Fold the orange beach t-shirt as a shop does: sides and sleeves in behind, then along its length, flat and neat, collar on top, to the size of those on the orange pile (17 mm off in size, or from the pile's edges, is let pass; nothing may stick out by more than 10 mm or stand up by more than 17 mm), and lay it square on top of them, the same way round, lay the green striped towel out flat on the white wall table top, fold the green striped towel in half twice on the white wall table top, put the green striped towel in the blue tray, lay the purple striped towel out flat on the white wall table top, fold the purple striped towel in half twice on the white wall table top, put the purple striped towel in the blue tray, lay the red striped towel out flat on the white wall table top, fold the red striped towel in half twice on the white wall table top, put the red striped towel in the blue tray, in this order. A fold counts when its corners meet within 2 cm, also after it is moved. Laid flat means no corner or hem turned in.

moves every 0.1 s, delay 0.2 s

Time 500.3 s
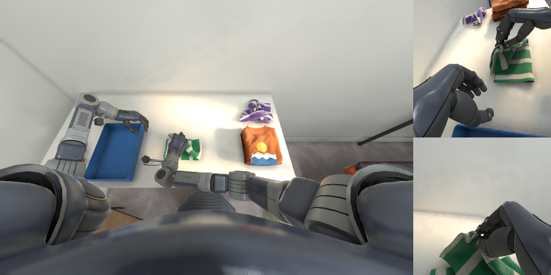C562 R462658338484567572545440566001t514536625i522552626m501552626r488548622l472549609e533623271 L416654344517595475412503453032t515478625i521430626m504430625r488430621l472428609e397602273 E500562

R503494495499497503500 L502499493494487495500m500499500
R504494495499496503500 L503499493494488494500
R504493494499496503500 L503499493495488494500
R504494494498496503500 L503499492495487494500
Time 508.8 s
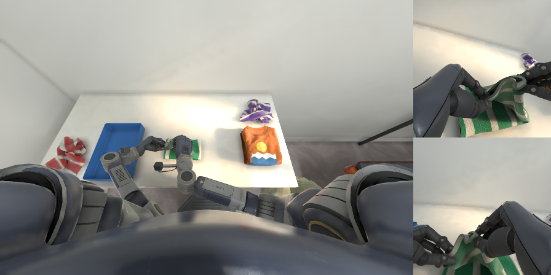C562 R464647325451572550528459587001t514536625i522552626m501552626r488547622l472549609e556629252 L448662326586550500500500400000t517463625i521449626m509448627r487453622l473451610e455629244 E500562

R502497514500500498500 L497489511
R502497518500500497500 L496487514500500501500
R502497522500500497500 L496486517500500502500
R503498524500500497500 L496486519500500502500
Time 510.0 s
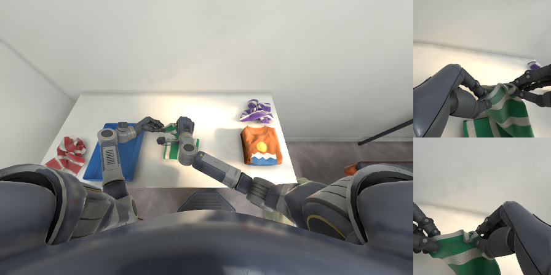C562 R466647351460578548522457587001t514536625i522552626m501552626r488547622l472549609e550627266 L444651348583555500500500400000t517463625i521449626m509448627r487453622l473451610e430627250 E500562

R501506524498500496500 L500499521500499503500
R501508523498499496500i497477489 L500500520501499503500
R502509521498499496500 L500500518
R502509518498499496500 L500501515500500502500e488492514
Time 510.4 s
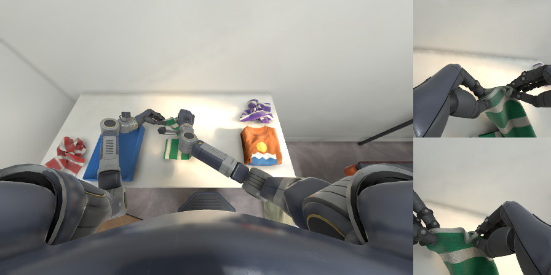C562 R466650361464582545519459589001t514536625i522552626m501552626r488547622l472549609e547625273 L444650358581558499500499400000t517463625i521449626m509448627r487453622l473451610e422624257 E500562

R502508514499500497500 L500501512500500502500
R503506510499500498500 L499500508
R503503504 L499499503501499501500
hold
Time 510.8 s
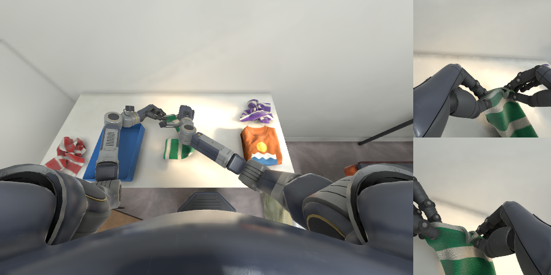C562 R466654370468585543515460590001t514536625i521552626m501552626r488547622l472549609e544622279 L445651365579561499500500400000t517463625i521449626m509448627r487453622l473451610e418621263 E500562

hold
hold
hold
hold
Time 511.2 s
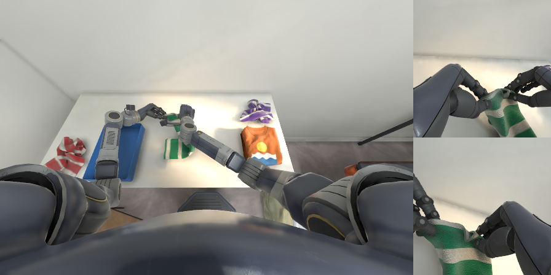C562 R466655371469585542515461591001t514536625i521552626m501552626r488547622l472549609e544621280 L444651366579561501500500400000t517463625i521449626m509448627r487453622l473451610e418621264 E500562

hold
hold
hold
hold
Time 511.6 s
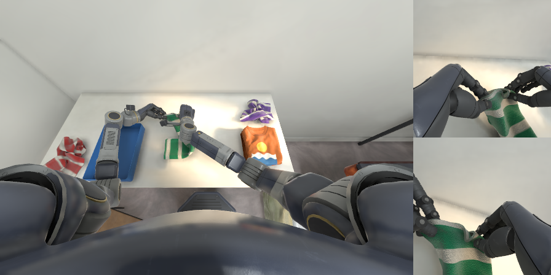C562 R466655371469585542515461591001t514536625i521552626m501552626r488547622l472549609e544621280 L444651366579561501500500400000t517463625i521449626m509448627r487453622l473451610e418621264 E500562

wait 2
R500504499500500499500 L500502499500500501500
R500508499501500498500 L500506498
R500512499502500497500 L501509497500500502500
R500515498502501496500 L501510497500500502500
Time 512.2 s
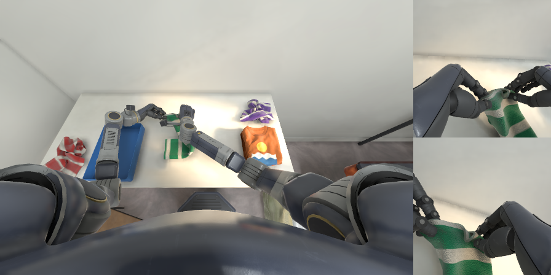C562 R466656371469585542514461591001t514536625i521552626m501552626r488547622l472549609e544621280 L444652366579562501500500400000t517463625i521449626m509448627r487453622l473451610e418621264 E500562

R500516497502501496500 L500511495500500502500
R499517496502501496500 L499511493
R499516492503501496500 L499510488
R499514487503501497500 L499508484
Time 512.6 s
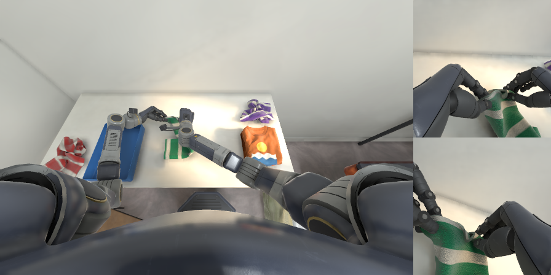C562 R466662371474586545513457589001t514536625i521552626m501552626r488547622l472549609e542621281 L444656365577564500500500400000t517463625i521449626m509448627r487453622l473451610e419621263 E500562

R499512482503501497500 L499506481
R499510479503501497500 L499504479
R500506479 L500502478
R499503480500500499500 L500500479
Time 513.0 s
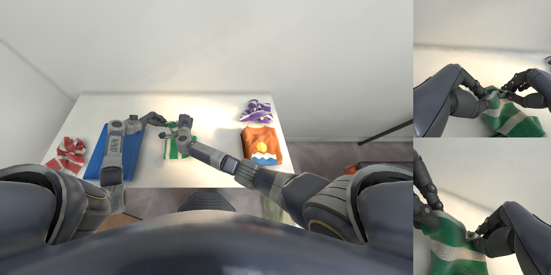C562 R465668366479585549512453587001t514536625i521552626m501552626r488547622l472549609e540621279 L443661359577564501501500400000t517463625i521449626m509448627r487453622l473451610e423624258 E500562

R500502480500500498500 L499499479
R500501480 L499499479e510503487
R500500481 L499498480
R500500482 L500498482
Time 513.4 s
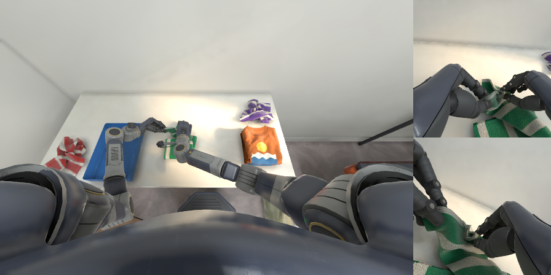C562 R464670357481584550511451587001t514536625i521552626m501552626r488547622l472549609e541623276 L443662350577564501501500400000t517463625i521449626m509447627r487453622l473451610e429627251 E500562

R500501486 L501499486
R501501490 L500499490
R501500495
R501500498 L500498498
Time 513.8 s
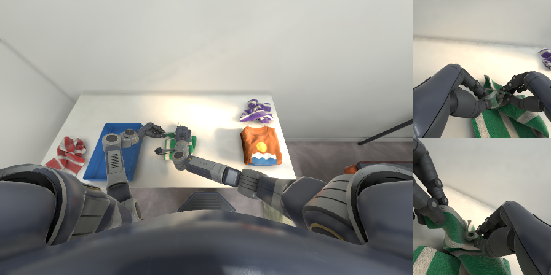C562 R463670350482585550511451586001t514536625i521552626m501552626r488547622l472549609e542625272 L443662343577564501501500400000t517463625i521449626m509447627r487453622l473451610e435628247 E500562

hold
hold
L501499498
R502500498 L502499497 B500501500
R504500497 L503499496 B502502500
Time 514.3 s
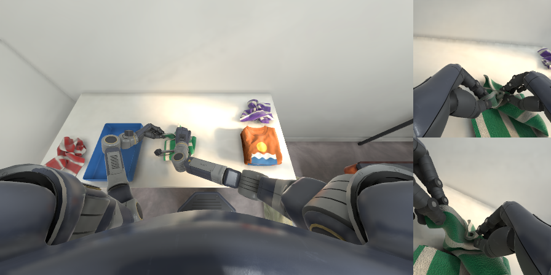C562 R463670349482585550511451587001t514536625i521552626m501552626r488547622l472549609e542625272 L442662342577564501501500400000t517463625i521449626m509447627r487453622l473451610e436628247 E500562

R506500496 L504499496 B503504500
R507500495 L506499495 B505506500
R508500494 L508499493 B506508500
R509500493 L508499492 B507509500
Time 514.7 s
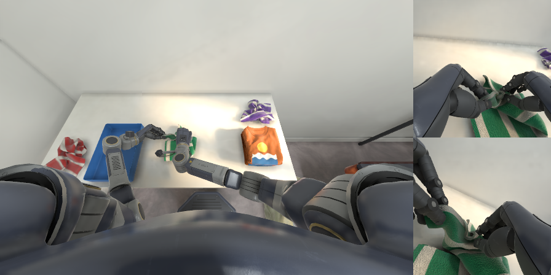C562 R465670347482585550511451587001t514536625i521552626m501552626r488547622l472549609e543625271 L444662341577564501501500400000t517463625i521449626m509447627r487453622l473451610e438629246 E500562

R510500492 L510499491 B507510500
R512500490 L511498490 B508511500
R513499490 L512498490 B509512500
R513500490 L512499489 B509512500
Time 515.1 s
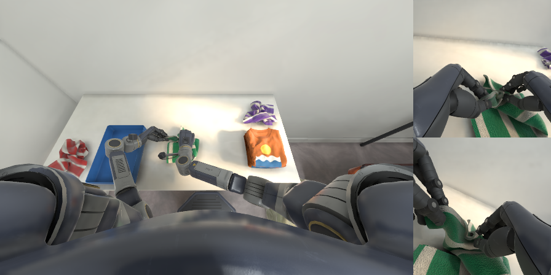C562 R469671344482585550511451587001t514536625i521552626m501552626r488547622l472549609e548627266 L448662338577564501501500400000t517463625i521449626m509447627r487453622l473451610e445629244 E500562

R512500490 L512499489 B509512500
R513500490 L512499489 B509512500
R513500490 L512499490 B509512500
R512500490 L512499490 B509512500
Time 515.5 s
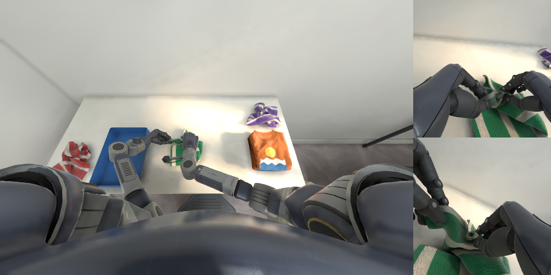C562 R474670340482585550511451587001t514536625i521552626m501552626r488547622l472549609e552629260 L453662333577564501501500400000t517463625i521449626m509447627r487453622l473451610e455629243 E500562

R511500491 L511499490 B509511500
R510500492 L509499492 B508510499
R509500493 L508499493 B506509499
R508500494 L508498493 B505507500
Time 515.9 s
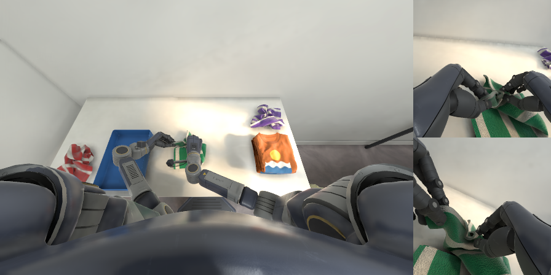C562 R479671336482585550511451587001t514536625i521552626m501552626r488547622l472549609e556629253 L458662330577564501501500400000t517463625i521449626m509447627r487453622l473451610e464628243 E500562

R506499495 L506498494 B504505501
R505499496 L504499496 B503504500
R504500498 L503499497
hold
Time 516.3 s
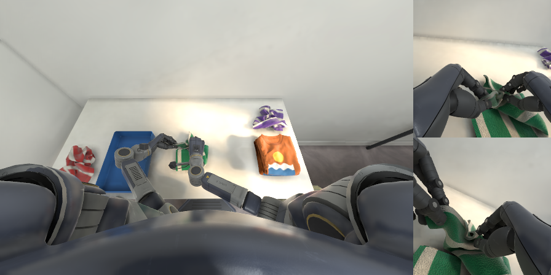C562 R481670334482585550511451587001t514536625i521552626m501552626r488547622l472549609e557630249 L460662328577564501501500400000t517463625i521449626m509447627r487453622l473451610e469627243 E500562

hold
R501499497 L501499499
R501499496t504530486i498485493m503494496r499505501l499505501
R500498496t502508496i500505500m502508500r499513502l498511501
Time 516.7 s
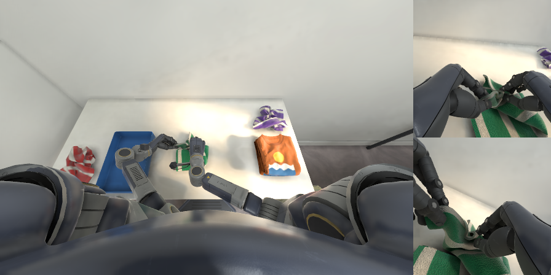C562 R482670334482585550511451587001t514536625i521552626m501552626r488547622l472549609e557630248 L461662327577564501501500400000t517463625i521449626m509447627r487453622l473451610e469627243 E500562

R501497496t501489499i502516499m501518500r500520501l500523500
R501497496t502484500i503517500m502514499r500518499l501517499
R501497497t500482501i502516499m501512499r500512499
R501497498t500493501i501506500m501505500r500505499l501504499
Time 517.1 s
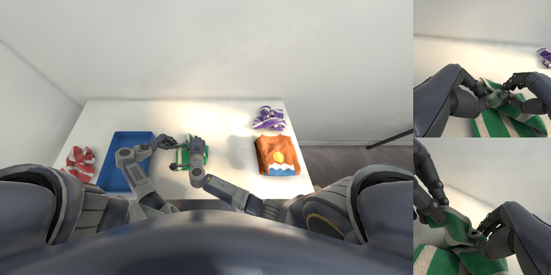C562 R482670332482585550511451587016t515533623i520562626m503564626r487564623l471567610e558629247 L461662327577564501500500400000t517463625i521449626m509447627r487453622l473451610e469627243 E500562

Rm500502500
Rl500502500
Rt500501500
hold
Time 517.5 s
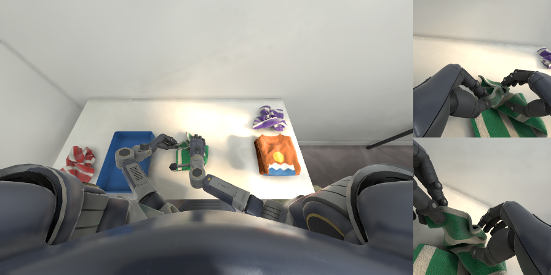C562 R482669332482585550511451587036t515521625i521572626m504572625r487571622l472573609e558629246 L461662327577564501500500400000t517463625i521449626m509447627r487453622l473451610e469627243 E500562

hold
R499499499
hold
hold
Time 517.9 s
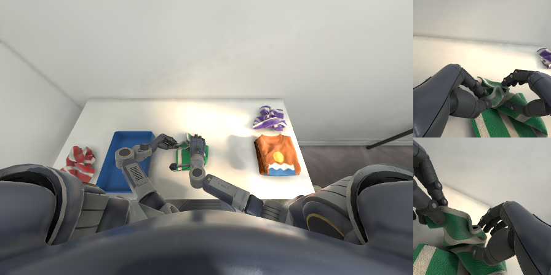C562 R482669332482585550511451587035t515522625i521572626m504571625r487571622l472574609e558629246 L461662327577564501500500400000t517463625i521449626m509447627r487453622l473451610e469627243 E500562

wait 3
R503493499499499500500
R505487498499498500500
R507484497498496500500
R508482498496494500500
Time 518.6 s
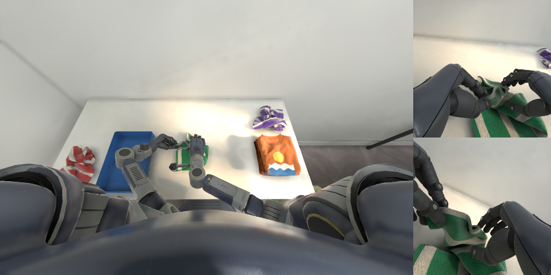C562 R483668332482585550510452587035t515522625i521572626m504571625r487571622l472574609e558629246 L461662327577564500500500400000t517463625i521449626m509447627r487453622l473451610e469627243 E500562

R508482500495492499500
R507484501495489498500
R507487503495487497500
R506488505495485497500
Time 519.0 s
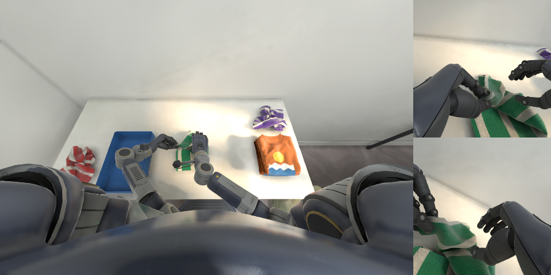C562 R485661331478588543502457590035t515522625i521572626m504571625r487571622l472574609e560629239 L461662327577564501500500400000t517463625i521449626m509447627r487453622l473451610e469627243 E500562

R505489506495484496500
R504490506494483496500
R503493506494482495500
R501495506495482495500
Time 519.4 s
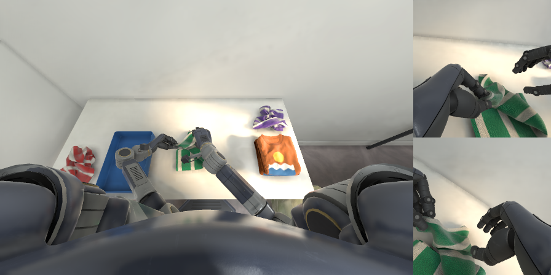C562 R488656333475592530480464591035t515522625i521572626m504571625r487571622l472574609e559628236 L461662327577564501500500400000t517463625i521449626m509447627r487453622l473451610e469627243 E500562

R500497507495483495500
R499499507495484494500
R498500508496485493500
R498499510496485493500
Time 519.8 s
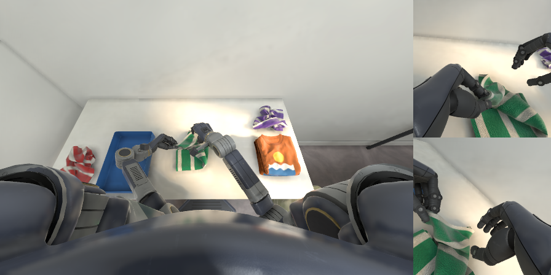C562 R488654336475596516455474586035t515522625i521572626m504571625r487571622l472574609e557629244 L461662327577564501500500400000t517463625i521449626m509447627r487453622l473451610e469627243 E500562

R497500511496486493500
R496500512496486493500
R496500512496486492500
R496500512497486492500
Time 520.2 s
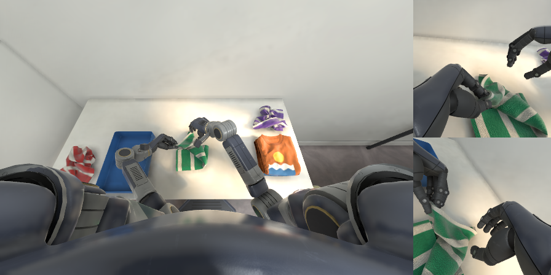C562 R488654340483598505435485574035t515522625i521572626m504571625r487571622l472574609e554629256 L461662327577564501500500400000t517463625i521449626m509447627r487453622l473451610e469627242 E500562

R495501511498486492500
R494501511498486492500
R494501510498485492500
R494502509498485493500
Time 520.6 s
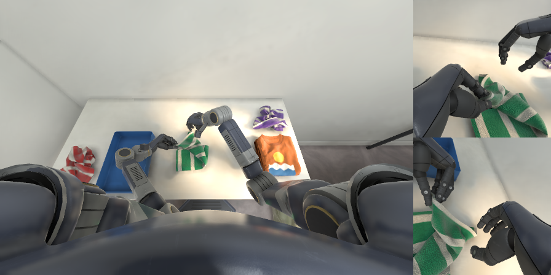C562 R486654345495600497419498559035t515522625i521572626m504571625r487571622l472574609e551626271 L461662327577564501500500400000t517463625i521449626m509447627r487453622l473451610e469627242 E500562

R494503508498486493500
R493504507498486492500
R492506506499486492500
R492508506500486493500
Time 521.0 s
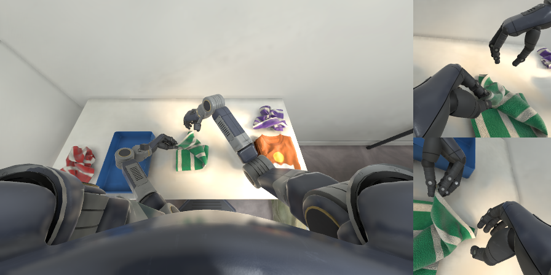C562 R484656349508600494408510539035t515522625i521572626m504571625r487571622l472574609e547620284 L461662327577564501500500400000t517463625i521449626m509447627r487453622l473451610e469626242 E500562

R492508505500487494500
R493507504500488494500
R495506502500491495500
R497504501500494497500
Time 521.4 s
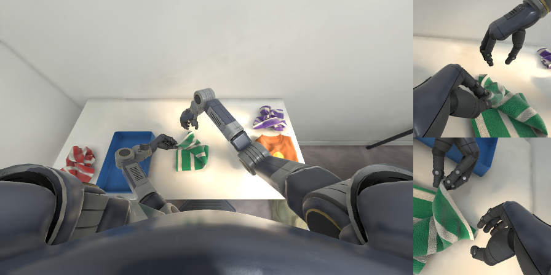C562 R480659352520598496404521519035t515522625i521572626m504571625r487571622l472574609e543613293 L461662327577564501500500400000t517463625i521449626m509447627r487453622l473451610e470626242 E500562

R498501500500496499500
hold
hold
hold
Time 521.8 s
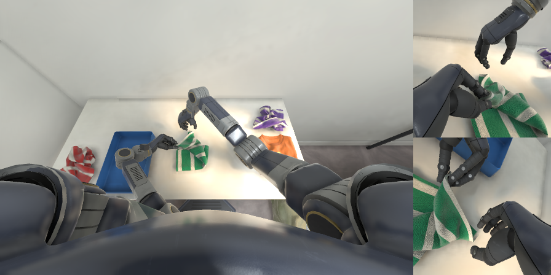C562 R479661353526597498404526508035t515522625i521572626m504571625r487571622l472574609e539610297 L461662327577564501500500400000t517463625i521449626m509447627r487453622l473451610e470626242 E500562

R504499500500503501500 L500498499500500501500
R508498501501506502500 L499495499
R513496502501510503500 L499492500501499502500
R516495502501512503500 L498491501501499503500
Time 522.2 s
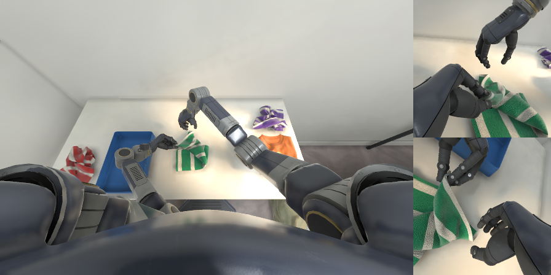C562 R480661354525597497404525511035t515522625i521572626m504571625r487571622l472574609e540610296 L461661327576565501500500400000t517463625i521449626m509447627r487453622l473451610e470626242 E500562

R518494503501514504500 L498488502501499503500
R519494503501515505500 L497486503501499504500
R519494503502516505500 L497485504502498504500
R519495503502516504500 L497485505502498503500
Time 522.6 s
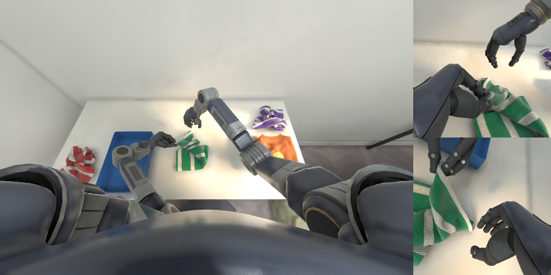C562 R486659355518598494406519529035t515522625i521572626m504571625r487571622l472574609e545615292 L459657328574568503502502400000t517462625i521449626m509447627r487453622l473451610e470626242 E500562

R519495503502516504500 L497484507502498503500
R519495504502516505500 L497482508502498503500
R518496504502515505500 L497480509502498503500
R518496504501515505500 L497479511503498503500
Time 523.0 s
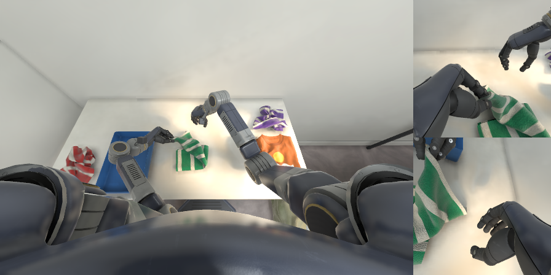C562 R494657357510599494415512552035t515522625i521572626m504571625r487571622l472574609e549620285 L458650331570571507505505400000t517462625i521449626m509447627r487453622l473451610e468627242 E500562

R518496504501515505500 L497479512503498503500
R517496504502516505500 L498479513503497503500
R515498503503516505500 L499479513503497503500
R513499502503516505500 L499480513503498504500
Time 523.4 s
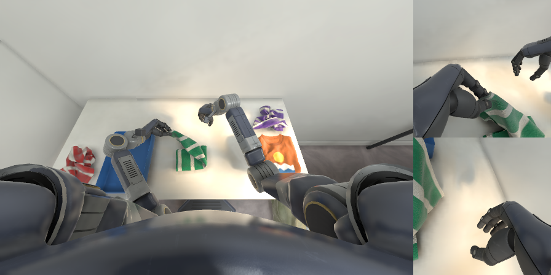C562 R501655359500600495429504570035t515522625i521572626m504571625r487571622l472574609e552623279 L456642337566574511507508401000t517462625i521449626m509447627r487453622l473451610e462628242 E500562

R512499501503515504500 L500481513503498504500
R510499501503515504500 L500482513503497504500
R508499501503514504500 L501483512503498504500
R507500500502513503500 L502485511502498503500
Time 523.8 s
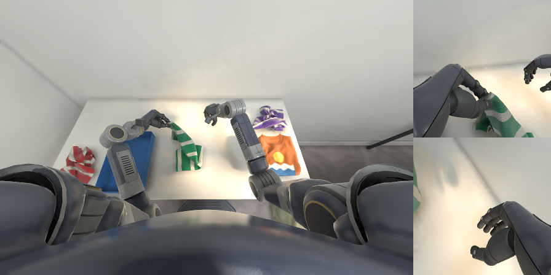C562 R507655361493600500448496585035t515522625i521572626m504571625r487571622l472574609e553626271 L456633343561578517510513401000t517462625i521449626m509447627r487453622l473451610e452629243 E500562

R505500499502510502500 L501488509502498502500
R503499499502507501500 L501492506502499502500
L500496502
R501499499500501500500
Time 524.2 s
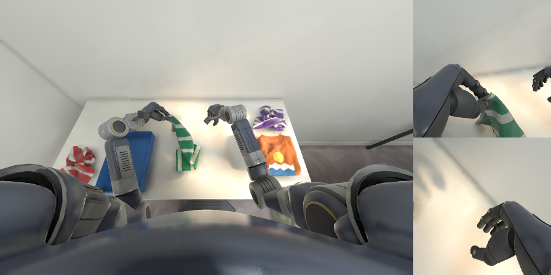C562 R509655362489599505464491593035t515522625i521572626m504571625r487571622l472574609e553627266 L456628348557580521512517402000t517462625i521449626m509447627r487453622l473451610e443629245 E500562

hold
hold
R500500499
hold
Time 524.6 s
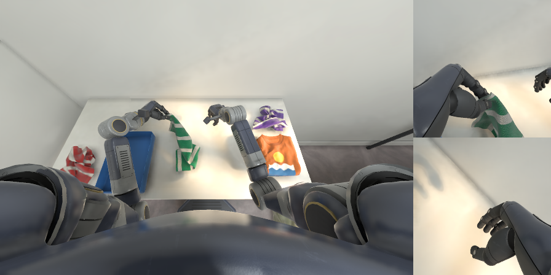C562 R510654362489599505466491594035t515522625i521572626m504571625r487571622l472574609e553628265 L456627349556580521512517402000t517462625i521449626m509447627r487453622l473451610e441629246 E500562

hold
L500500499
hold
hold
